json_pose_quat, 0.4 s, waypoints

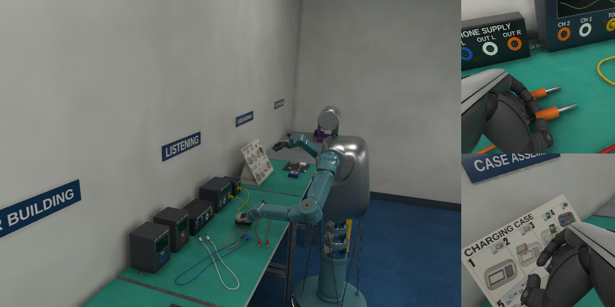R 522 -382 1086, 72 42 -55, 50 -87 0, 7, tips 18 31 106, 18 63 108, 6 44 74. L 480 325 820, 6 -54 -84, -99 -11 0, 1, tips 18 -34 106, 19 -58 107, 7 -43 67. Base. Camera -97 1973 1710, 36 -89 -26, -93 -38 1
{"right": {"position": [0.522, -0.382, 1.086], "rotation": [0.125, -0.849, -0.227, -0.460], "gripper": 0.007, "thumb": [0.018, 0.031, 0.106], "index": [0.018, 0.063, 0.108], "middle": [0.006, 0.044, 0.074]}, "left": {"position": [0.480, 0.325, 0.820], "rotation": [0.191, 0.715, -0.638, 0.213], "gripper": 0.001, "thumb": [0.018, -0.034, 0.106], "index": [0.019, -0.058, 0.107], "middle": [0.007, -0.043, 0.067]}, "base": [0.000, 0.000, 0.000]}

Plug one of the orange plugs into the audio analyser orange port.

{"right": {"position": [0.522, -0.382, 1.087], "rotation": [0.122, -0.848, -0.229, -0.463], "gripper": 0.008, "thumb": [0.018, 0.031, 0.107], "middle": [0.006, 0.043, 0.074]}, "left": {"position": [0.488, 0.307, 0.850], "rotation": [0.162, 0.783, -0.557, 0.227], "gripper": 0.000, "thumb": [0.018, -0.039, 0.104], "index": [0.019, -0.053, 0.105], "middle": [0.007, -0.043, 0.063]}}
